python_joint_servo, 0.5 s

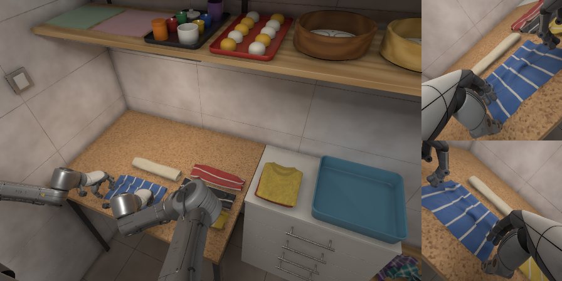R joints 83 3 -111 88 37 -66 119, 546 207 844, 0 1 -100, 98 17 0, 38, tips 14 24 134, 26 78 135, 7 78 135, -11 43 71. L joints 38 82 -83 111 15 -28 79, 548 423 849, -1 1 -100, -99 15 1, 39, tips 14 -23 134, 26 -78 135, 7 -78 136, -11 -44 71. Torso joints 796. Base. Camera 142 -341 1806, 64 33 -69, 41 -91 -5
right.servo_j([1.457, 0.048, -1.945, 1.543, 0.649, -1.146, 2.085])
right.gripper.move(0.038)
right.move_thumb(0.014, 0.024, 0.134)
right.move_index(0.026, 0.078, 0.135)
right.move_middle(0.007, 0.078, 0.135)
right.move_ring(-0.011, 0.043, 0.071)
left.servo_j([0.664, 1.435, -1.441, 1.936, 0.267, -0.493, 1.372])
left.gripper.move(0.039)
left.move_thumb(0.014, -0.023, 0.134)
left.move_index(0.026, -0.078, 0.135)
left.move_middle(0.007, -0.078, 0.136)
left.move_ring(-0.011, -0.044, 0.071)
torso.move(0.796)
base.move(0.000, 0.000, 0.000)

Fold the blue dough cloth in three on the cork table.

right.servo_j([1.410, 0.024, -1.966, 1.486, 0.616, -1.125, 2.084])
right.gripper.move(0.039)
right.move_index(0.026, 0.078, 0.136)
right.move_middle(0.007, 0.079, 0.135)
right.move_ring(-0.011, 0.044, 0.072)
left.servo_j([0.565, 1.393, -1.387, 1.868, 0.172, -0.460, 1.417])
left.move_ring(-0.011, -0.043, 0.071)
